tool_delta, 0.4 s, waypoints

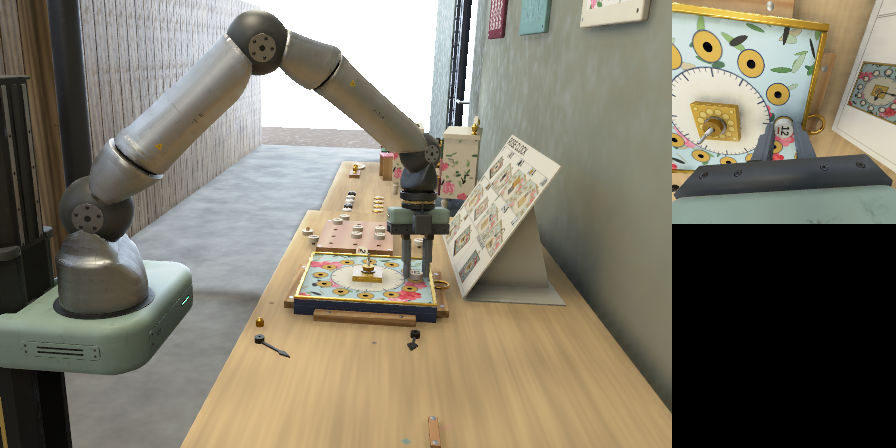R 164 403 1094, 1 99 -13, 100 0 10, 25. Base. Camera 453, 1 28 96, 100 -3 0

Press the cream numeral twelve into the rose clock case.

R501500507500500500475 B500500500
